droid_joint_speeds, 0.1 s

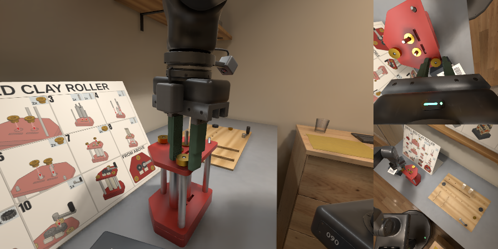R joints 3 27 88 0 64 142, 512 -91 167, 1 0 -100, -57 82 0, 32. Torso joints 424. Base. Camera 561 150 291, -20 -94 -28, -98 19 4

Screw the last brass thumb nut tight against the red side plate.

[0.00, -0.05, -0.03, 0.00, 0.08, 0.00, 0.70, 0.001, 0.000, 0.000, 0.00]
